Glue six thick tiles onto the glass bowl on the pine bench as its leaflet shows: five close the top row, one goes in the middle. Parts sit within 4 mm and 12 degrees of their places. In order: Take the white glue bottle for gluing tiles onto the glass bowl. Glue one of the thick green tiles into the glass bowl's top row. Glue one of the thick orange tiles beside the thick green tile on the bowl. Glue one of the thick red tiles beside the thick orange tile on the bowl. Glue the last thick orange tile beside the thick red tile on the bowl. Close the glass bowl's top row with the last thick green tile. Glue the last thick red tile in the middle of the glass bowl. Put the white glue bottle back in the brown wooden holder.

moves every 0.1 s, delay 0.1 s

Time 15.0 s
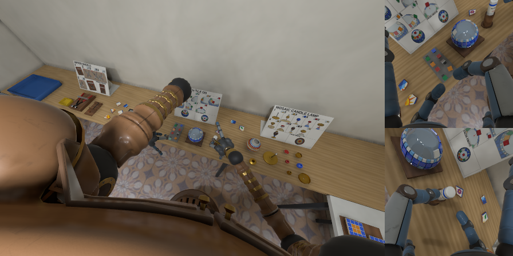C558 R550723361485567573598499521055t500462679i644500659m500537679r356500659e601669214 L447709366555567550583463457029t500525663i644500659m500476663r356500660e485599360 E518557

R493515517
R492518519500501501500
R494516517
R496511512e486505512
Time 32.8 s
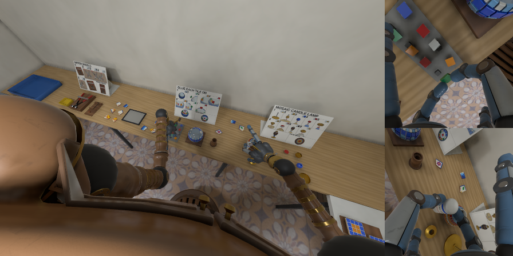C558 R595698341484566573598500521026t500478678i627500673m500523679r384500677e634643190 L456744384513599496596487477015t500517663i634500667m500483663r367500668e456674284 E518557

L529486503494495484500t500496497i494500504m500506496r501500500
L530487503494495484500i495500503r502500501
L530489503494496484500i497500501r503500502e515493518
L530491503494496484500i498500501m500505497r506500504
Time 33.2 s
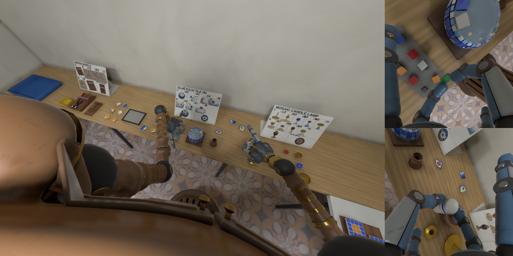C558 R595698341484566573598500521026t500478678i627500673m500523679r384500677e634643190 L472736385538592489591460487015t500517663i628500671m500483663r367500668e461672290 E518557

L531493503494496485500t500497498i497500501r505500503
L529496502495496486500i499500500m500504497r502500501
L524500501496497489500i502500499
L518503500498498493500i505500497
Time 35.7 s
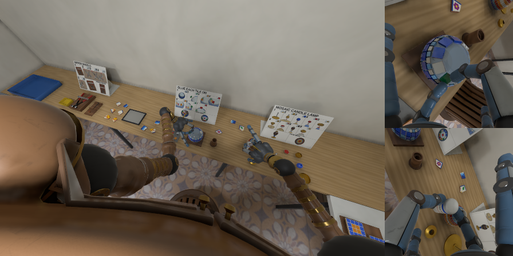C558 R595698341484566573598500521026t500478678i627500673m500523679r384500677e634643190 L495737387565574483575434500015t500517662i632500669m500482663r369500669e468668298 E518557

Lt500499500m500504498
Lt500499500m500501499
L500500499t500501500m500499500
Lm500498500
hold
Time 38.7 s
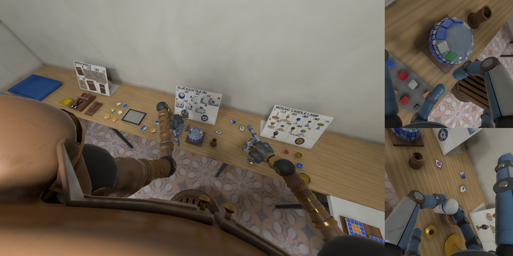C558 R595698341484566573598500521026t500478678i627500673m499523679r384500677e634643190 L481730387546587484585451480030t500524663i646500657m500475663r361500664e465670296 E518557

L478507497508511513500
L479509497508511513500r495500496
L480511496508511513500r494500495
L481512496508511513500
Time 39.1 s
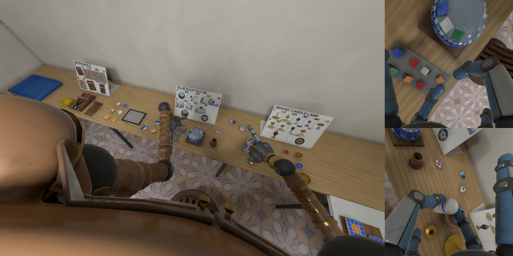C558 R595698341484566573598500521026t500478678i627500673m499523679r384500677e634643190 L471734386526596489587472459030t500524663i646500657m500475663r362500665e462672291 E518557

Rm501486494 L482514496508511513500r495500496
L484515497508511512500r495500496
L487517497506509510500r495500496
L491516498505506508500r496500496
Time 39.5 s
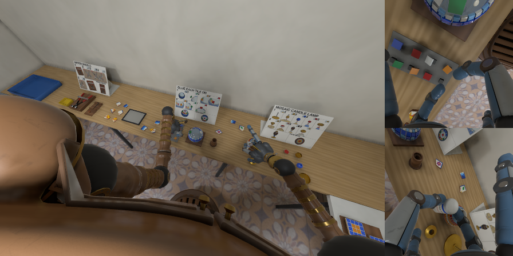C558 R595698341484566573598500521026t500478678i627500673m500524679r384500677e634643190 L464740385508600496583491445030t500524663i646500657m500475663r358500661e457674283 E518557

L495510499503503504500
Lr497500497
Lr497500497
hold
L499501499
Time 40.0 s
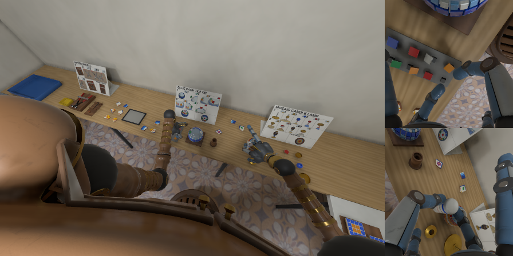C558 R595698341484566573598500521026t500478678i627500673m500524679r384500677e634643190 L462745385501600500580499440030t500524663i646500657m500475663r358500661e455675280 E518557

L499509499r497500497
L499517499500500501500
L499519499r497500497
L500517499r497500497
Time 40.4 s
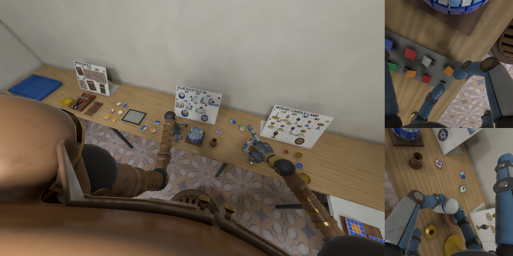C558 R595698341484566573598500521026t500478678i627500673m500524679r384500677e634643190 L462750385500600500580500440030t500524663i646500657m500475663r359500662e455675281 E518557

L499515499r497500497
Rm500485492 L499512500r497500497
L499509499r493500494
L499506499
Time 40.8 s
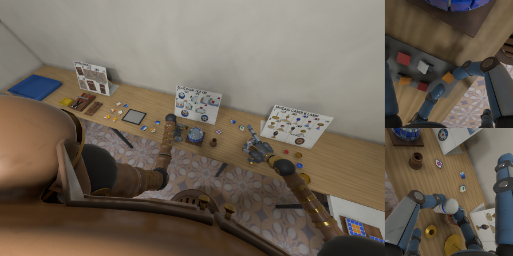C558 R595698341484566573598500521026t500478678i627500673m500523679r384500677e634643190 L462756385500600500580500440030t500524663i646500657m500475663r361500664e456675281 E518557

Lr492500493
Lr497500497
Lt500497500m500503500
Lt500491500m500508500
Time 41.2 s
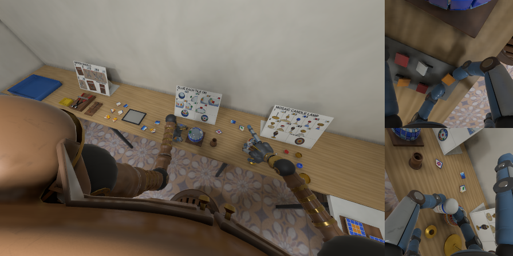C558 R595698341484566573598500521026t500478678i627500673m500523679r384500677e634643190 L462757385500600500580500440030t500524663i646500657m500475663r354500658e456675281 E518557

Lt500494500m500506500
Lt500497498i497500503m500504498r503500502
Lt500498500i499500500m500502500r499500500
Lt500495500m500505500r499500499
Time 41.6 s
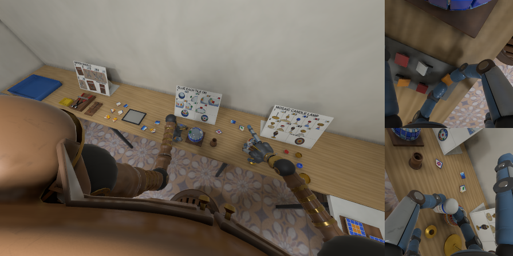C558 R595698341484566573598500521026t500478678i627500673m500523679r384500677e634643190 L462757385500600500580500440017t500518663i646500658m500481663r355500658e456675281 E518557

Lt500496501m500504501
Lt500499499i503500497m500502498r500500501
L499501500500499500500t500498496i501500499m500505495r505500504
Li498500502r508500506
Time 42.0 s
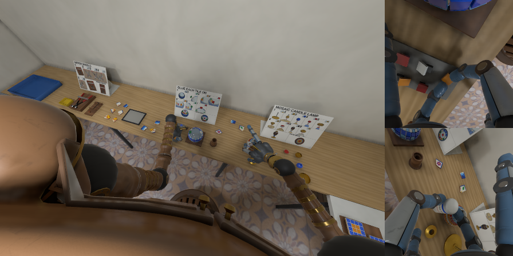C558 R595698341484566573598500521026t500478678i627500673m500523679r384500677e634643190 L462757385500600500580500440015t500516664i641500662m500482664r354500657e455675281 E518557

Lt500495497i495500504m500507496r508500506
L499497499t500495498i495500503r508500506
L499493499i496500503r508500505
L499487499i495500503r508500505
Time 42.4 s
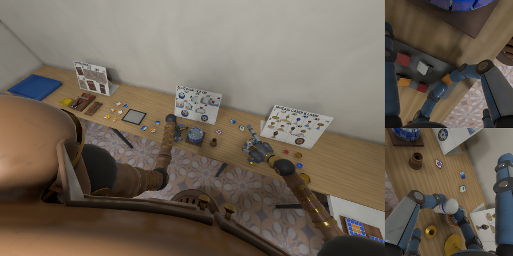C558 R595698341484566573598500521026t500478678i627500673m500523679r384500677e634643190 L462756385500600500580500441015t500516664i634500667m500482663r364500665e456675281 E518557

L499483499500500499500i493500504r507500505
L502480499500496497500i495500503
L505480498500491494500i494500503r505500503
L507483497500488492500i494500503r507500504
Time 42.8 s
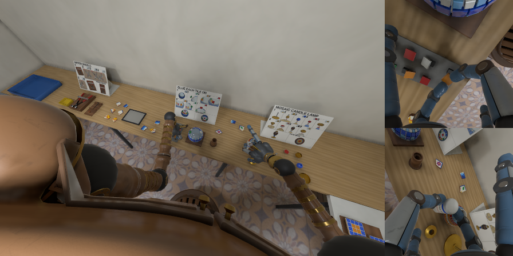C558 R595698341484566573598500521026t500478678i627500673m500523679r384500677e634643190 L463749384503600500583498444015t500516664i628500671m500482664r372500671e455675280 E518557

L508487496500486490500
L509489496499484489500i496500502
L510489496499484489500
L511490496500485490500
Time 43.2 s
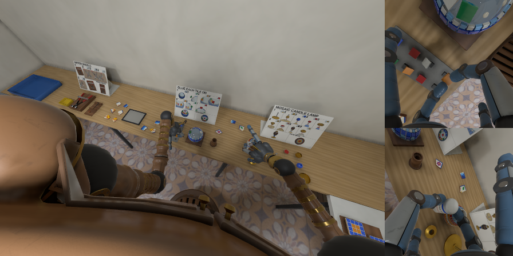C558 R595698341484566573598500521026t500478678i627500673m500523679r384500677e634643190 L467743383515599502591487461015t500516664i623500673m500482664r378500674e452676278 E518557

L512491496500485490500
L512492495500485489500
L512491496500485489500
L512492495500484489500
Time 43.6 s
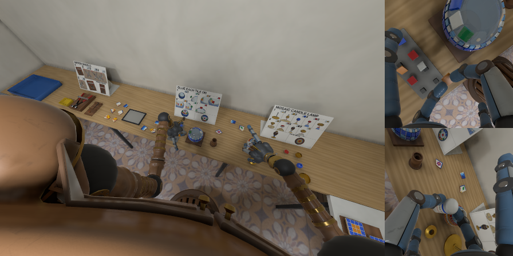C558 R595698341484566573598500521026t500478678i627500673m500523679r384500677e634643190 L474739382530595508595471486015t500516664i622500674m500482664r378500674e448676273 E518557

L513493496500484489500
L513494495500485489500
L513494495500485489500
L514495496501485489500
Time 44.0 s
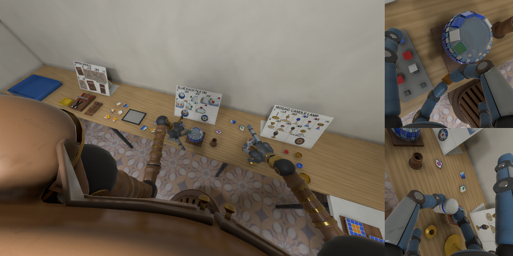C558 R595698341484566573598500521026t500478678i627500673m500523679r384500677e634643190 L481736380542589516590457509015t500516664i622500674m500482664r378500674e442677266 E518557

L514495496501485489500e481499483
L514496496500485489500
L515497497500485489500
L514499497501485490500
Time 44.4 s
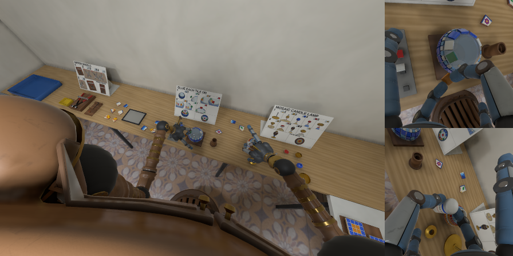C558 R595698342484566573598500521026t500478678i627500673m500523679r384500677e634643190 L488733380550582527577444529015t500516664i622500674m500482664r378500674e435677259 E518557

L514500498501486490500
L512502499501489492500
L510504501501492495500
L505503501500496497500
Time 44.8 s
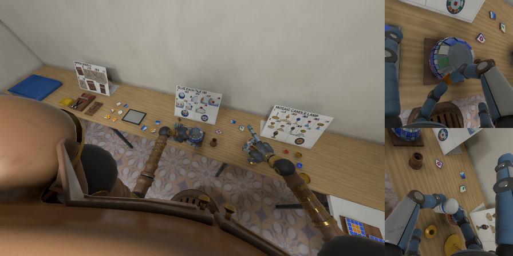C558 R595698342484566573598500521026t500478678i627500673m500523679r384500677e634643190 L494733380553576537564435542015t500516664i622500674m500482664r378500674e431676253 E518557

hold
hold
hold
L501501501500502499500
L503503502500503498500
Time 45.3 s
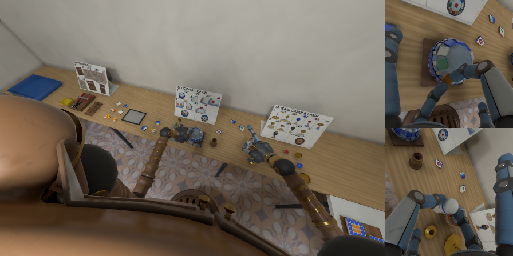C558 R595698342484566573598500521026t500478678i627500673m500523679r384500677e634643190 L495734380554575539561434544015t500516664i622500674m500482664r378500674e431676252 E518557

L504504503499503498500
L502504502499503499500
L502503502
L502502501
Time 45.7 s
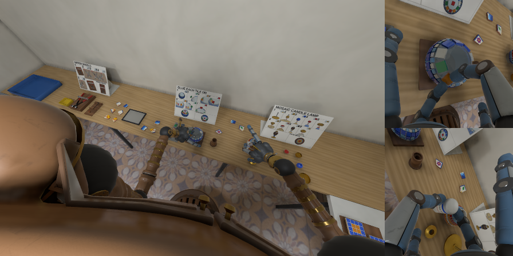C558 R595698342484566573598500521026t500478678i627500673m500523679r384500677e634643190 L497736381557574535561433542015t500516664i622500674m500482664r378500674e433676255 E518557

L501501500
L500501500t500497498m500505497r501500500
Lt500499499m500502499r501500500
Lt500501500m500499500r499500500
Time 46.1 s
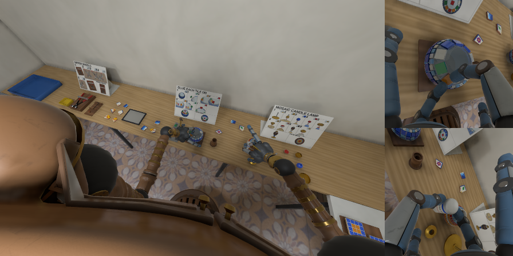C558 R595698342484566573598500521026t500478678i627500673m500523679r384500677e634643190 L498737382558574535561433542015t500516663i622500674m500482664r378500674e434676256 E518557

Lt500502500r499500500
Lm500498500
hold
hold
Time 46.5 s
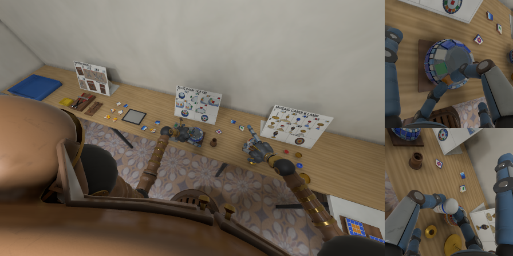C558 R595698342484566573598500521026t500478678i627500673m500523679r384500677e634643190 L498737382557574535561433542016t500517663i622500674m500482663r378500674e434676256 E518557

hold
Lm500498501
hold
Lm500498502
Rt500509496m501485492 Lm500498502
hold
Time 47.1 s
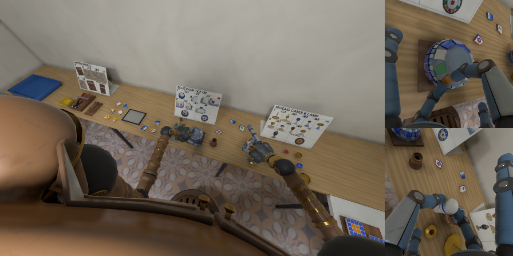C558 R595698342484566573598500521026t500478678i627500673m500523679r384500677e634643190 L498737382557574535561433542018t500518663i622500674m500481663r378500674e434676256 E518557

Lm500497502
hold
hold
L498499499t500506500i504500498m500492501r496500498
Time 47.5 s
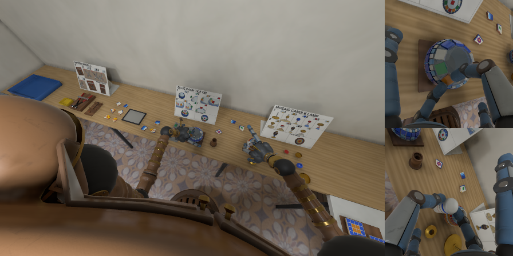C558 R595698342484566573598500521026t500477679i627500673m501523679r384500677e634643190 L498737382557574535561433542018t500518663i622500674m500480663r378500674e434676256 E518557

L497498498t500507500i514500492m501490501r486500492
L496497497i516500490m501492500r484500489
L494494495i516500489m500500499r485500490
L491490493i512500491m500503499r489500491
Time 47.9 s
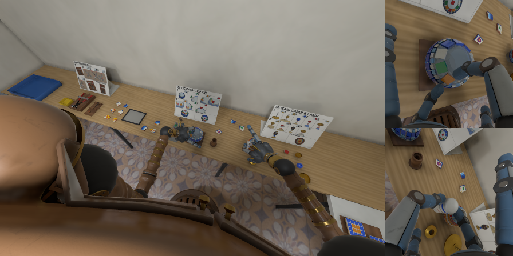C558 R595698342484566573598500521026t500477679i627500673m501523679r384500677e634643190 L497736381557574535561433542033t500524663i633500668m500471664r367500668e433676255 E518557

L489488493500501500500i508500493m500504499r492500494
L487488497500505504500i504500496r495500496
L486488504499509508500i501500499
L486491511499512511500
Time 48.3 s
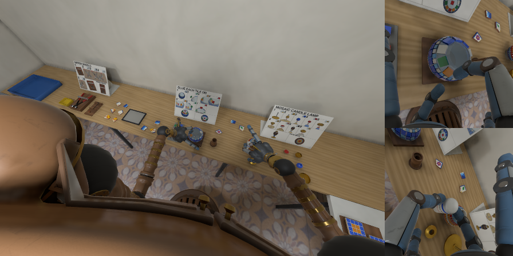C558 R595698342484566573598500521026t500477679i627500673m501523679r384500677e634643190 L493732379557575533564434540031t500525663i642500661m500475663r355500658e432676254 E518557

L486496516499514512500i503500497
L486500518498514512500i504500496
L486502518498513513500i504500496
L486503517498513513500i503500497
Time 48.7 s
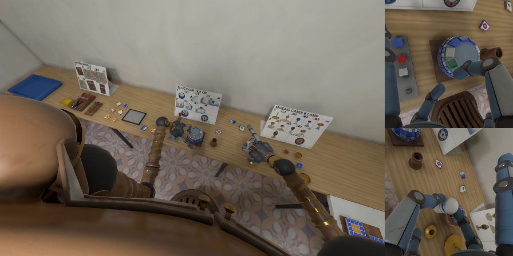C558 R595698342484567573598500521026t500477679i627500673m501523679r384500677e634643190 L486730385549584522580447526030t500525663i641500662m500475663r354500658e442677266 E518557

L487504517498513513500
L487505518499513513500
Rt500510495m499486493 L488505518499514513500i503500497
L489506518499514513500i503500497
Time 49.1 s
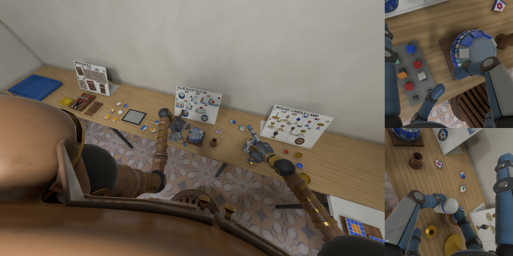C558 R595698341484566573598500521026t500477679i627500673m501523679r384500677e634643190 L481732391538592513591461512030t500525663i640500663m500475663r354500658e454675280 E518557

L489507518499513513500i506500494
L489508518499513513500
L490509517499513513500e518488528
L490510516499513513500
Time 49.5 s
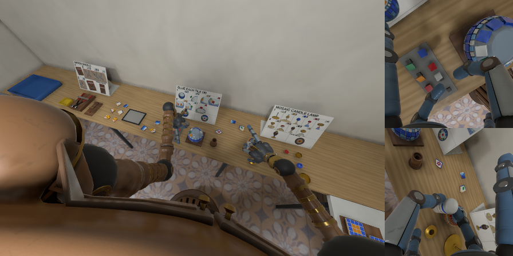C558 R595698341484566573598500521026t500477679i627500673m500523679r384500677e634643190 L475736400520598504598480490030t500525663i639500663m500475663r354500658e462671293 E518557

L491511516500513512500
L492513513500510510500
L494514509500507508500
L496509505500504504500
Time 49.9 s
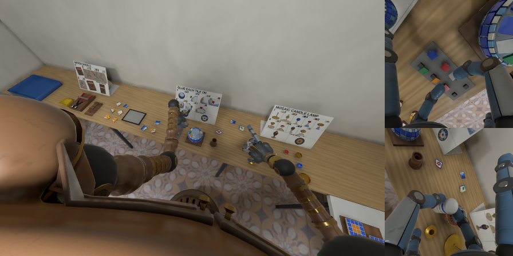C558 R595698341484566573598500521026t500477679i627500673m500523679r384500677e634643189 L471741406506600500596494474030t500525663i640500663m500475663r354500658e467667302 E518557

hold
hold
hold
L499509499501500500500
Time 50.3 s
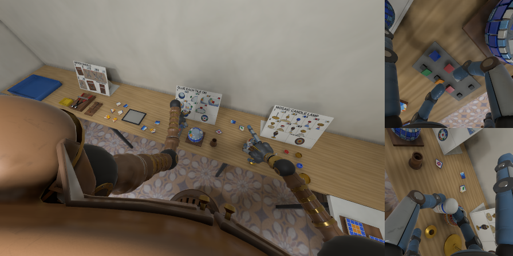C558 R595698341484566573598500521026t500477679i627500673m500523679r384500677e634643189 L470745408501600500595499469030t500525663i640500663m500475663r354500658e467666304 E518557

L499518499
L498520498
L498517499501500500500
L499515499
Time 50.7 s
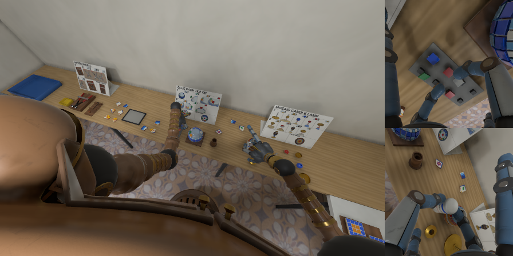C558 R595698341484566573598500521026t500477679i627500673m500523679r384500677e634643190 L470751407500600500595500469030t500525663i640500663m500475663r354500658e467666304 E518557

L499512499
L499508499
L499506499
hold
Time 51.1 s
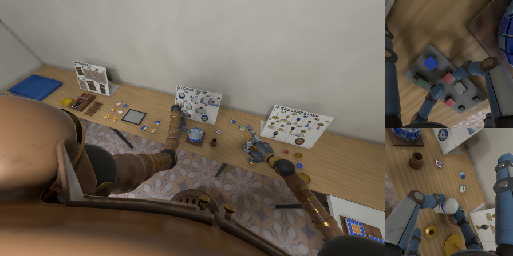C558 R595698341484566573598500521026t500477679i627500673m500523679r384500677e634643189 L470757407500600501595500469030t500525663i640500663m500475663r354500658e466666304 E518557

hold
Lt500497500m500503500
Rt500511494m501487493 Lt500491500m500509500
Lt500496499m500503499
Lt500497498i504500497m500505497r502500502
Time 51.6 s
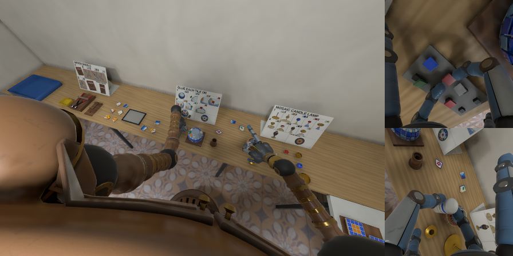C558 R595698341484566573598500521026t500477679i627500673m500523679r384500677e634643189 L470757407500600501595500469024t500522664i640500663m500478663r354500658e466666304 E518557

Lt500497500i506500495m500503500r500500499
Lt500496500m500504501
Lt500496500m500503501
Lt500499499m500501499r497500497
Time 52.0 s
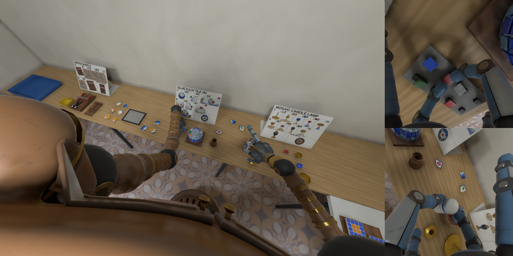C558 R595698341484566573598500521026t500478678i627500673m500524679r384500677e634643189 L470757407500600501595500469016t500517663i644500659m500482662r356500660e466666304 E518557

Lt500497497i498500502m500504496r498500498
Li493500506m500505495r502500502
Lt500496498i491500508m500506496r505500504
L499497500i491500507r505500504
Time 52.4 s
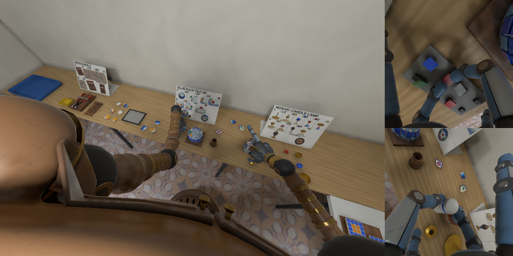C558 R595698341484566573598500521026t500478678i627500673m500524679r384500677e634643189 L470757407500600501595500469015t500517663i642500661m500482663r361500664e466666304 E518557

L499493499i493500505r505500503
L499487499
L499482499500501500500t500496497r503500502
L502479494502504501500i503500498r507500504
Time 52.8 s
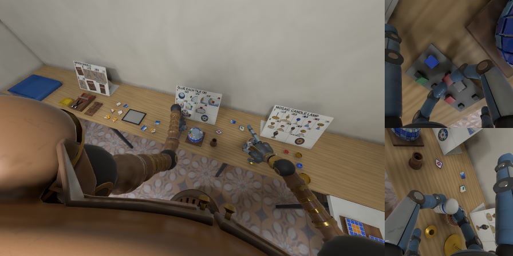C558 R595698341484566573598500521026t500478678i627500673m500524679r384500677e634643189 L470753407500600501595500469015t500517664i629500671m500482663r367500668e466666303 E518557

L505478488504507502500
L507481483505512503500
L508485483506515504500r506500503
L508488482507516504500
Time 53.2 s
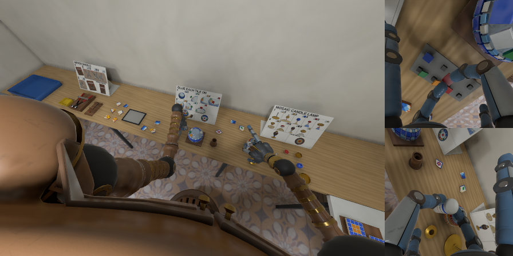C558 R595698341484566573598500521026t500478678i627500673m500524679r384500677e634643189 L472744402497600508590506456015t500517664i631500670m500482663r374500672e464670295 E518557

Rt500509495m500485492 L508489482508517504500
L508490483508517504500
L509490483508516504500
L509490482507516504500
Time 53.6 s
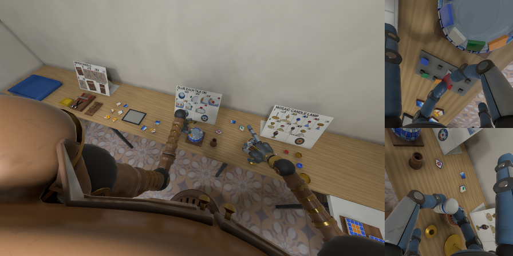C558 R595698341484566573598500521026t500478678i627500673m500523679r384500677e634643190 L476739396494598521575518437015t500517664i631500670m500482663r378500674e457675281 E518557

L509491481507517504500
L509492482508517503500
L509492482508516503500
L509492482508516504500
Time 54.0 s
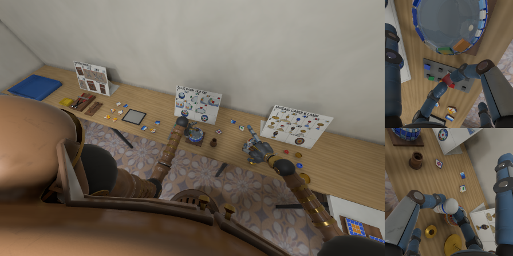C558 R595698341484566573598500521026t500478678i627500673m500523679r384500677e634643190 L481735389495594534556531423015t500517664i631500670m500482663r378500674e448677269 E518557

L510492482508517504500
L510493482508517504500
L511493482508516504500
L511494483508516503500
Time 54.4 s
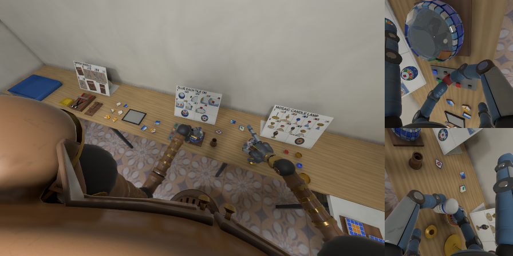C558 R595698342484566573598500521026t500478678i627500673m500523679r384500677e634643190 L486732382499590545535542416015t500517664i631500670m500482663r378500674e438677258 E518557

L512495483507516503500
L512496484508516504500
L513497485508517504500e477496489
L515499486508517503500e478496492
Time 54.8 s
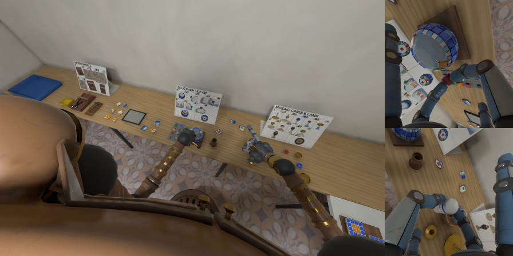C558 R595698342484566573598500521026t500478678i627500673m500523679r384500677e634643190 L492729375506583555508555417015t500517664i631500670m500482663r378500674e429675251 E518557

L516502489508516503500e483496494
L514507496508516504500
L513511503507515503500
L509512507505511502500
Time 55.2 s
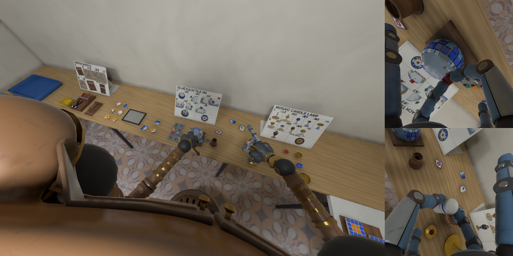C558 R595698342484566573598500521026t500478678i627500673m500523679r384500677e634643191 L500731372516577562484564425015t500517664i631500670m500482663r378500674e422674249 E518557

L505510508504507501500
L501505506502504500500
L499501502
hold
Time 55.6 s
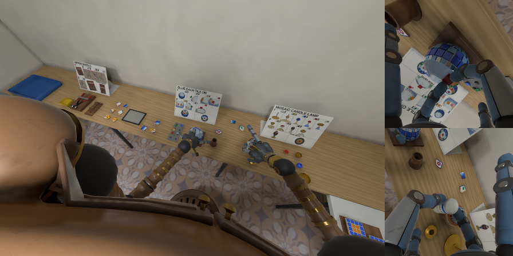C558 R595698342484566573598500521026t500478678i627500673m500523679r384500677e634643190 L502735375521574564476567429015t500517664i631500670m500482663r378500674e422674250 E518557

hold
Rt500510495m499486493 L501503504500502499500
L502506508499504499500
L502505507499503499500
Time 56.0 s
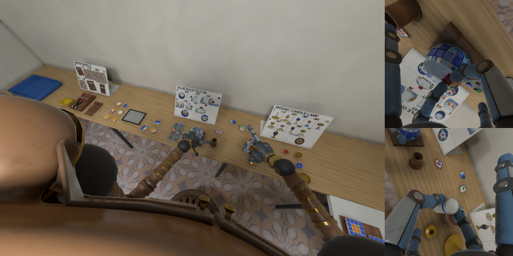C558 R595698342484566573598500521026t500478678i627500673m500523679r384500677e634643191 L503736376523574563475567430015t500517664i631500670m500482663r378500674e422674250 E518557

L500504504
L499502502
L499501501t500497497i501500499m500504498
Lt500499499i501500500m500501499
